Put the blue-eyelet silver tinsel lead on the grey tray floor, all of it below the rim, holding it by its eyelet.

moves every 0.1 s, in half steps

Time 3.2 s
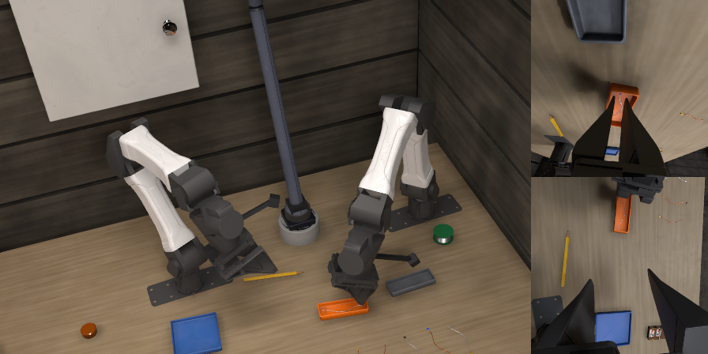C540 R468814554540591489540471413075 L512848554463593493508495400014

L497522501
L497512501
hold
hold
L498504499502500501493
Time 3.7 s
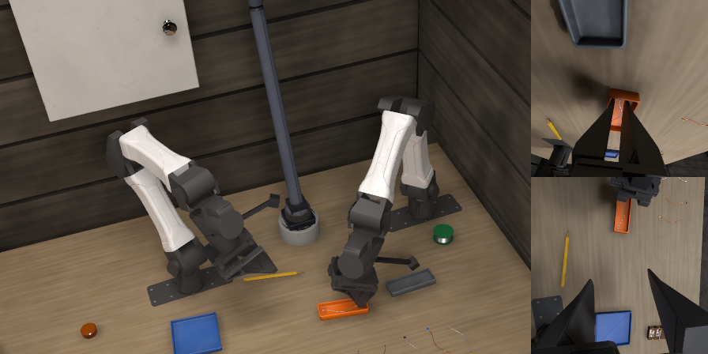C540 R468814554540591489540471413075 L512850555463593493508495400014

hold
hold
L499502502500500500497
hold
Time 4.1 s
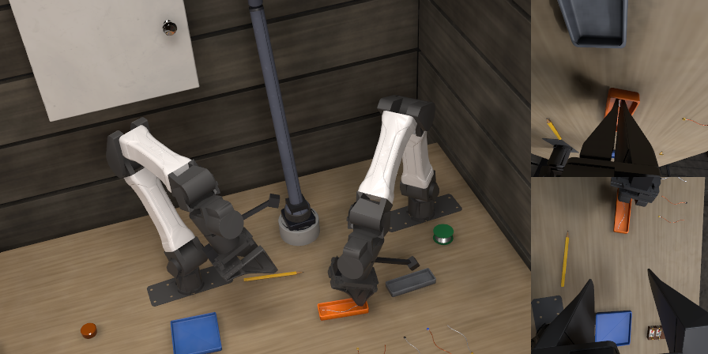C540 R468814554540591489540471413075 L512850554463593493508496400004

hold
L499504502500500500509
hold
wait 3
L499492502
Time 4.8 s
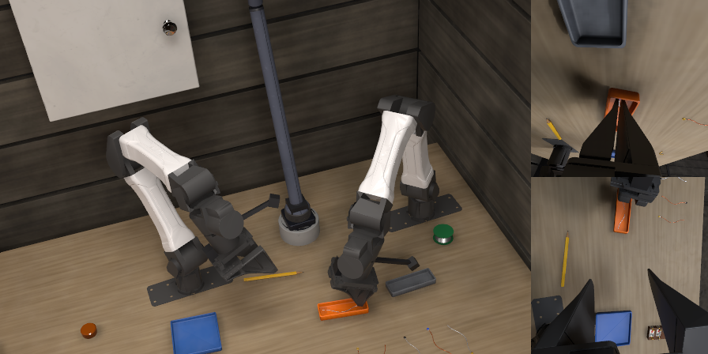C540 R468814554540591489540471413075 L512850554463593493508495400004

L497478501
L492454498502498501500
L488434496500494504500
L488416501498490508500
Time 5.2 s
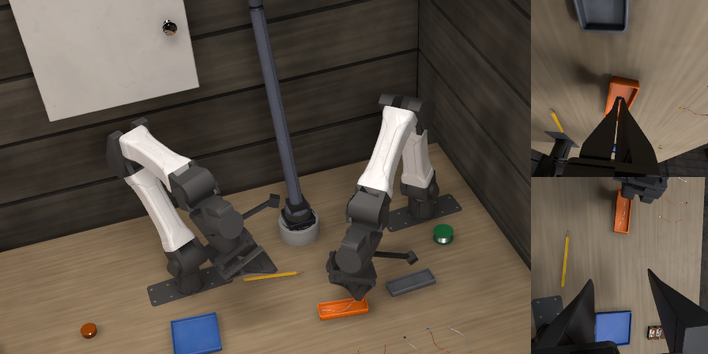C540 R468814554540591489540471413075 L511843554463592492509496401004

L492408507499486511500
L505410512498482512500
L520420517496480516500
L541440526496480516500
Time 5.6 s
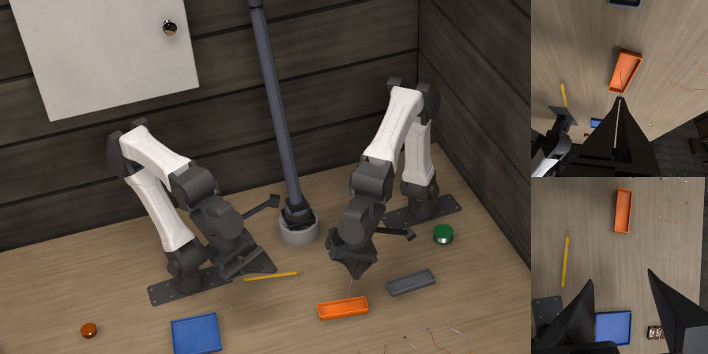C540 R468814554540591489540471413075 L512827555457589486520494402004

L558460531496480516500
L573480537497480514500
L579490539497480514500
L577496539497482514500
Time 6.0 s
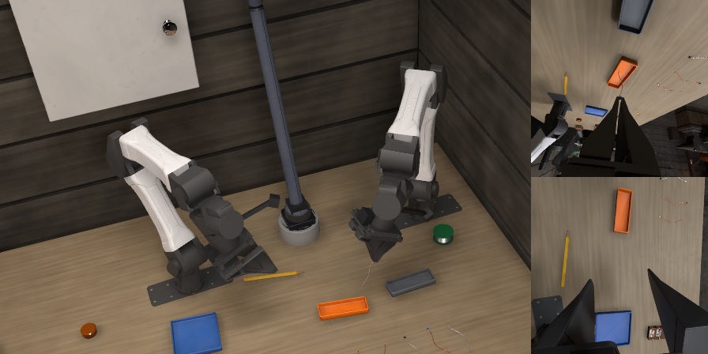C540 R468814554540591489540471413075 L524822561451584478533494406004

L573498537495482513500
L565500532496486512500
L554500526495488509500
L536500517
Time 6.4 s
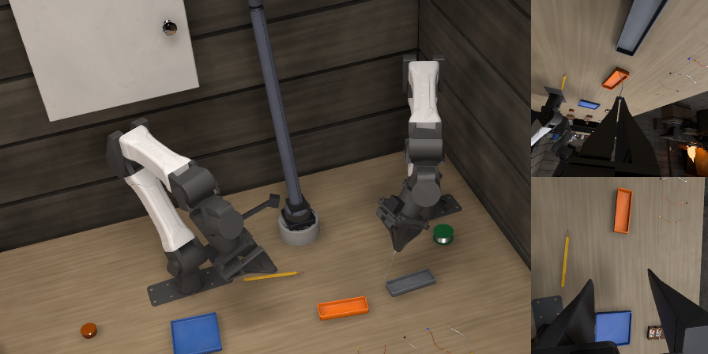C540 R468814554540591489540471413075 L537822567448580470543494410004

L523500512498496504500
L511500506
hold
hold
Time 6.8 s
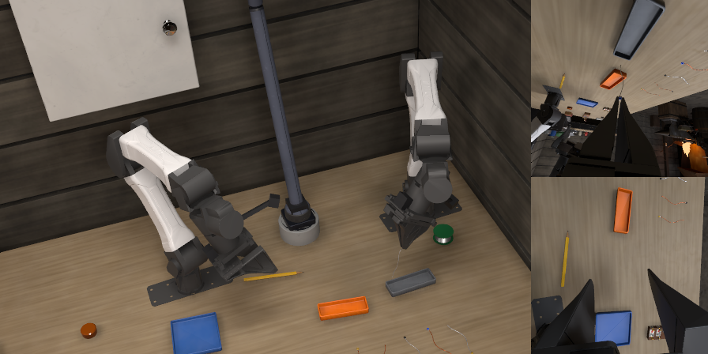C540 R468814554540591489540471413075 L540821568448579468545494411004

hold
hold
hold
hold
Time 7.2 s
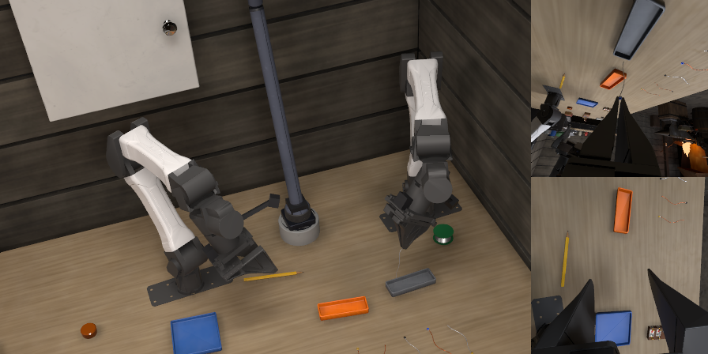C540 R468814554540591489540471413075 L540822568448579468545494411004

hold
hold
hold
hold
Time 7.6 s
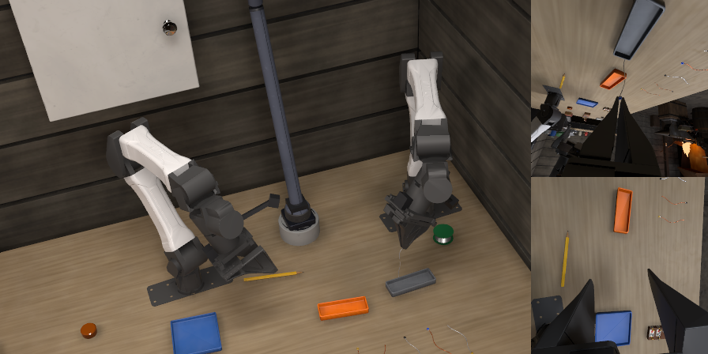C540 R468814554540591489540471413075 L540822568448579468545494411004

hold
hold
hold
hold
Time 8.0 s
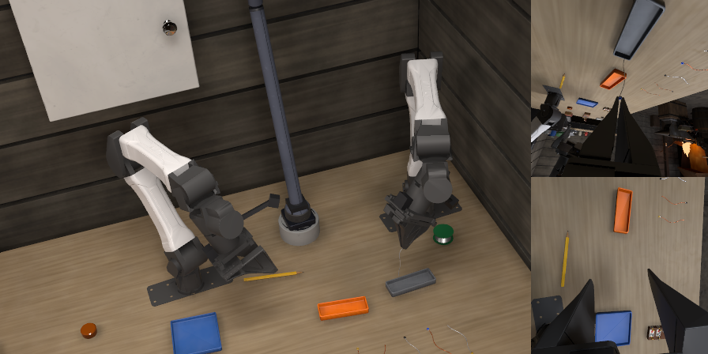C540 R468814554540591489540471413075 L540822568448579468545494411004

hold
hold
hold
hold
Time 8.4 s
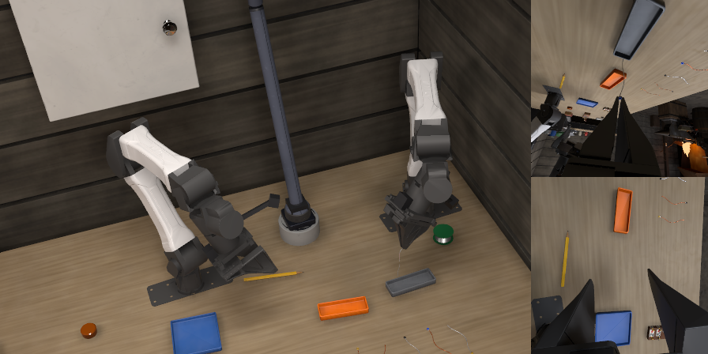C540 R468814554540591489540471413075 L540822568448579468545494411004

hold
hold
hold
hold
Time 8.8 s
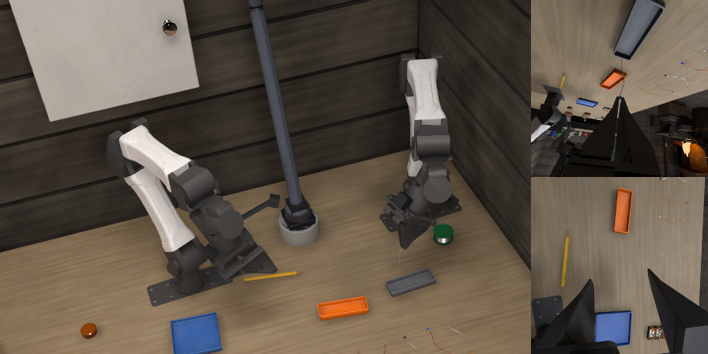C540 R468814554540591489540471413075 L540822568448579468545494411004

hold
hold
hold
L501510503
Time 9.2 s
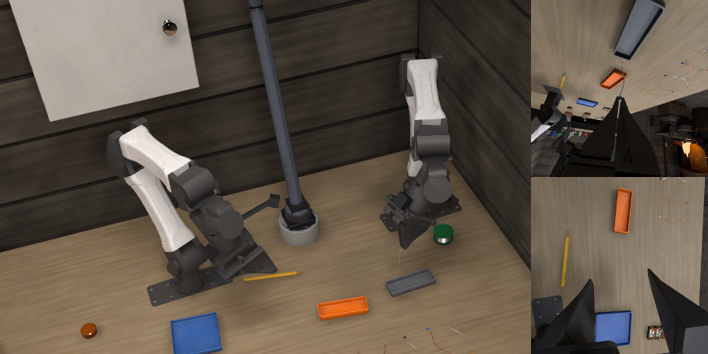C540 R468814554540591489540471413075 L540822568448579468545494411004

L503522504
L510538503
L519552503
L529564504
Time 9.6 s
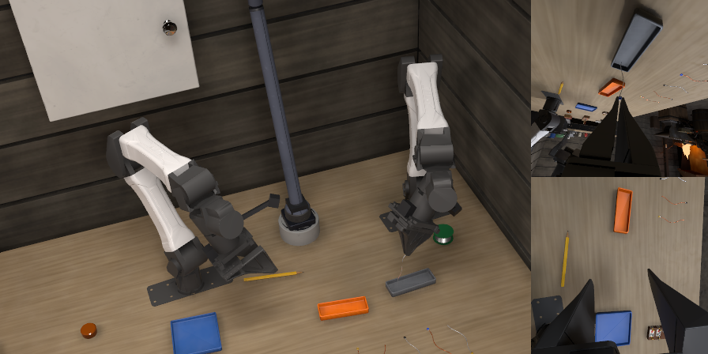C540 R468814554540591489540471413075 L542828569448579468545494411004

L536572505
L537570506
L536566508498500499500
L530558507
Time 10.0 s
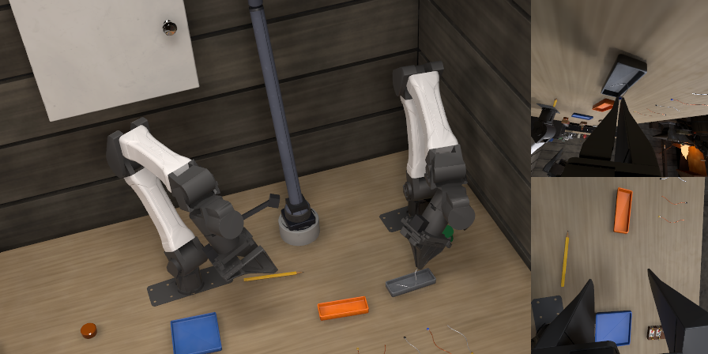C540 R468814554540591489540471413075 L549842570448579468545494411004

L524550506
L514536503
L508524502
hold
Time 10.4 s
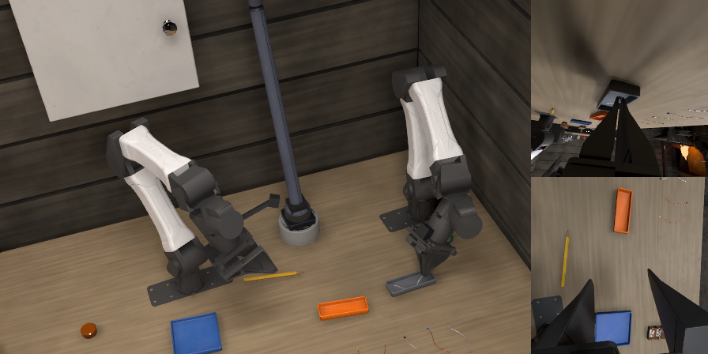C540 R468814554540591489540471413075 L552848571448579468545493411004

hold
hold
L501508498
L501514498499502502510
L501512498499502502508
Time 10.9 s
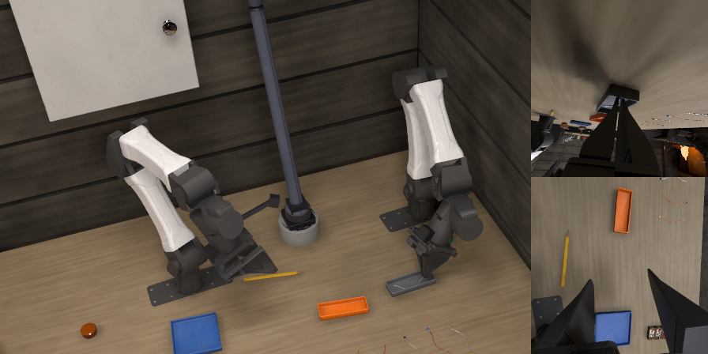C540 R468814554540591489540471413075 L553850571448579468545494411011

hold
L498502499
L500500500
L500488500
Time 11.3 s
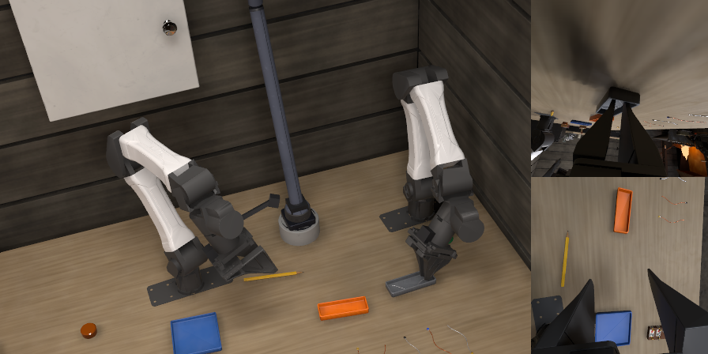C540 R468814554540591489540471413075 L552850571448579468545494411012

L500470500
L501444498
L501422498498500499518
L502410501
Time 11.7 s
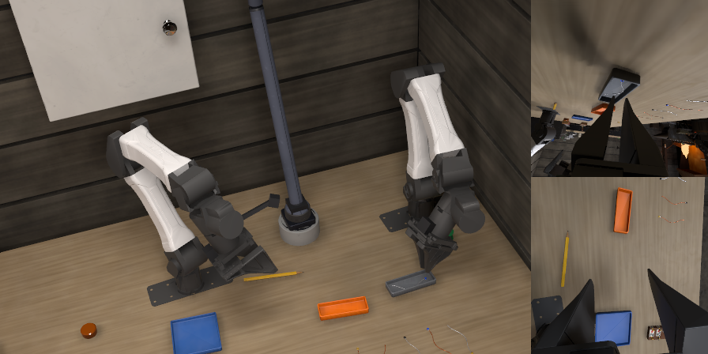C540 R468814554540591489540471413075 L552841571448579468545493411025

L502408505501500498535
L500414504
L501424503500500500524
L499444502
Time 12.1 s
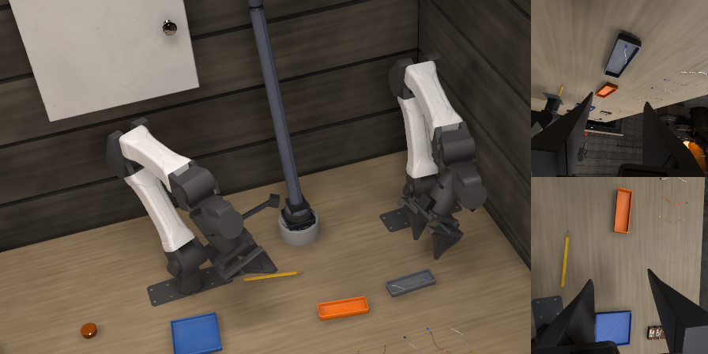C540 R468814554540591489540471413075 L553827571448579468545493411071

L499462502
L499478502
hold
hold
